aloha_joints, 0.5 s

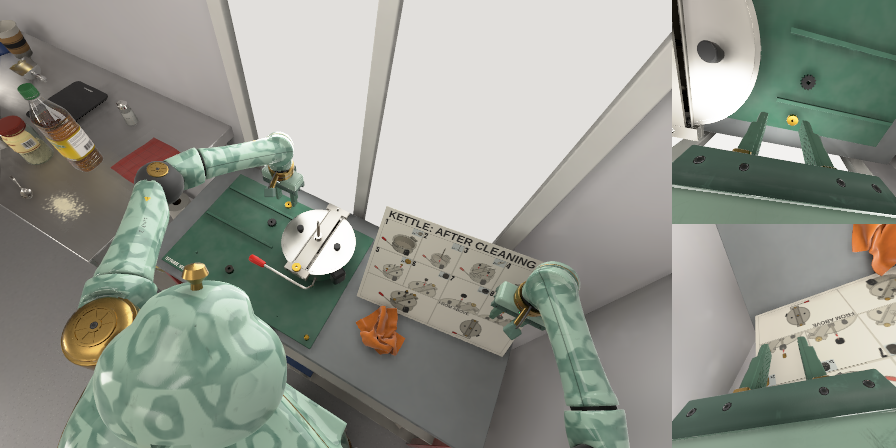R joints 84 55 -73 89 119 -116 70, 531 -357 176, 2 -1 -100, -1 100 -1, 38. L joints 97 38 -105 67 122 -89 54, 595 302 112, 0 -1 -100, 0 100 -1, 44. Torso joints 308. Base. Camera 120 -118 966, 47 24 -85, 50 -87 2
[1.694, 0.659, -1.836, 1.163, 2.135, -1.555, 0.946, 0.40, 1.460, 0.969, -1.270, 1.557, 2.075, -2.018, 1.225, 0.34, 0.308, 0.000, 0.000, 0.000]

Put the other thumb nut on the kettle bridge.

[1.528, 0.500, -1.773, 0.745, 2.096, -1.479, 0.672, 0.40, 1.460, 0.968, -1.271, 1.556, 2.076, -2.018, 1.224, 0.34, 0.308, 0.000, 0.000, 0.000]
